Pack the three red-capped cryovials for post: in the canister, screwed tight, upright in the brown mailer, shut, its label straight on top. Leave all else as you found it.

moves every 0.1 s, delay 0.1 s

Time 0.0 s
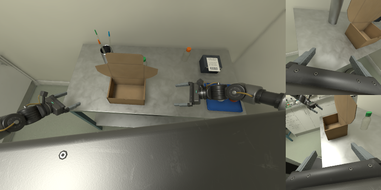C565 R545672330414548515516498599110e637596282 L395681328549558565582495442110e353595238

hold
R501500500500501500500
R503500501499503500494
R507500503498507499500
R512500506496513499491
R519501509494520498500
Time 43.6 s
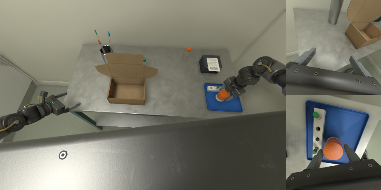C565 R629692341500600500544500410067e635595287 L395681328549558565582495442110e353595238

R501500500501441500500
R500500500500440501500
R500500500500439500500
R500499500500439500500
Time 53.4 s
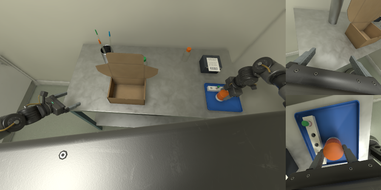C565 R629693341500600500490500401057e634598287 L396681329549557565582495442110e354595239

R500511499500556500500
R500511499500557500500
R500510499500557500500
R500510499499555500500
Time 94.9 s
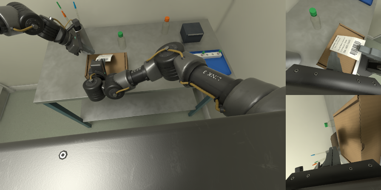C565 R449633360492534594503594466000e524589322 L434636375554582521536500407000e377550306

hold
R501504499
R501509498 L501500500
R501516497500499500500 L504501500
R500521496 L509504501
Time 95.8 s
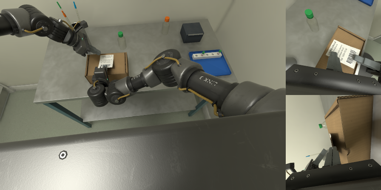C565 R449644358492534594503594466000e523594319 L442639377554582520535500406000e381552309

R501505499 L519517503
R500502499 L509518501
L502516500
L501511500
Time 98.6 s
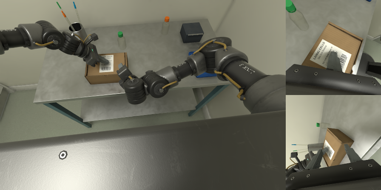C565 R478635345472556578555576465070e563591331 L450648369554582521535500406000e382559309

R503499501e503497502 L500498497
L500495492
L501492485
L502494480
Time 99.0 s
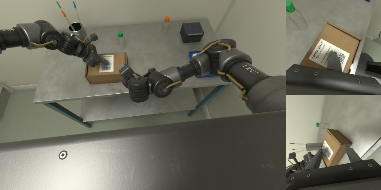C565 R480634345472557577557574466070e567592330 L450646365554582520535500406000e380558307

L503501479
L501507485
L501510492
L500507498
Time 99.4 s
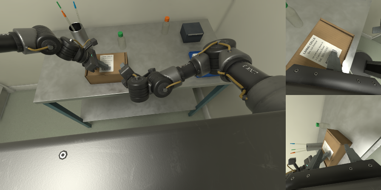C565 R480634346472557577557574466070e567592331 L451648359554582520535500406000e377559306

R500500500
L500503499
hold
hold
L500498499e502494503
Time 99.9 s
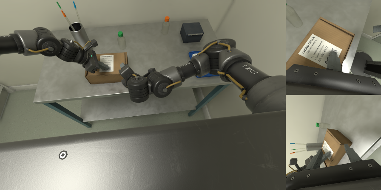C565 R480634346472557577557574466070e567592331 L451648359554582521535500406000e377559305

L499492499499500501510e499490500
L495481498500500500507e493485496
L489473495500500500529
L476472490
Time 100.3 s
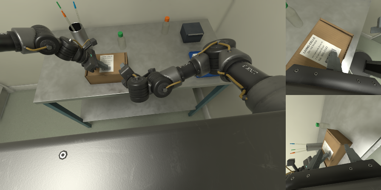C565 R480635345472557577557574466070e567592330 L450646358554582520535500406000e376556305

L464475485500500500540
L454478482500500500533
L452481480500500500539
L455482481
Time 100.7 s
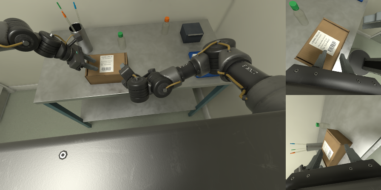C565 R480635346472557577557574466070e567592331 L435635352553582521535501406057e362548292

L460484483499500500516
L472488488
L484494493
L493498498500501500500
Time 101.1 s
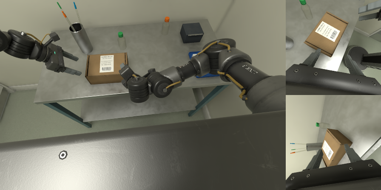C565 R480635346472557577557574466070e567592331 L421629346554582521536500407080e355544282

hold
L500500500
hold
hold
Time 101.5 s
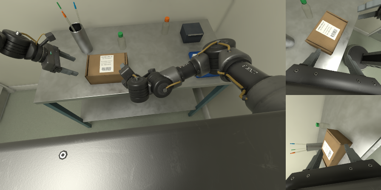C565 R480635345472557577557574466070e567592330 L420629346554582520535500406080e355544282

hold
hold
hold
hold
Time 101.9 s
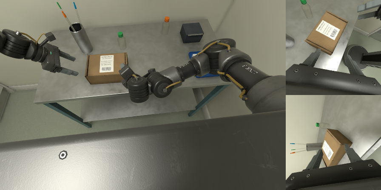C565 R480635346472557577557574466070e567592331 L420628346554582520535500406080e355544282

hold
hold
hold
hold
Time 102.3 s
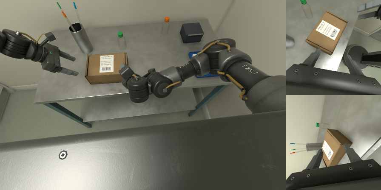C565 R480635346472557577557574466070e567592331 L420628346554582520535500406080e355544282

done
